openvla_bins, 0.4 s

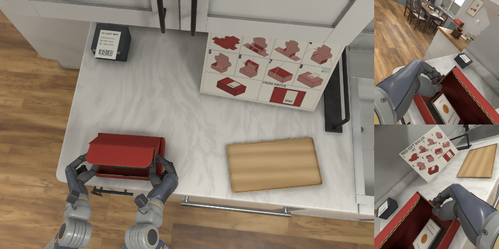R -95 114 963, -40 -63 67, 92 -33 23, 2, tips 12 39 124, 24 57 127, 7 55 126, -10 43 56, -22 42 51. L -284 104 966, 49 -57 66, 86 44 -26, 3, tips 14 -37 124, 26 -57 127, 5 -54 126, -11 -43 56, -22 -42 51. Base. Camera 1990, 1 -30 -95

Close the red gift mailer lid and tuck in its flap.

137 139 143 140 147 109 0 129 127 128 128 128 128 128 128 127 128 128 128 128 128 128 118 138 144 142 110 147 0 129 128 128 128 129 128 128 128 128 128 128 128 128 128 128 128 128 128
